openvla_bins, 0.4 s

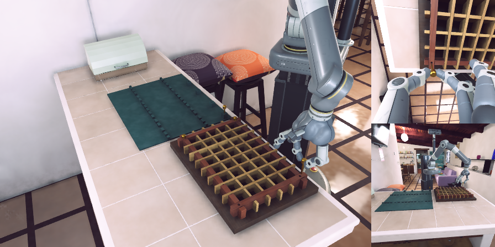R 372 111 938, 2 77 64, -45 -56 69, 11, tips 0 -18 176, 30 94 176, 0 16 178, -30 94 176. Base. Camera 794, -6 -81 -58

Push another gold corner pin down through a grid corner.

127 136 133 131 126 130 0 128 128 128 128 128 128 128 128 128 128 128 128 128 128 128
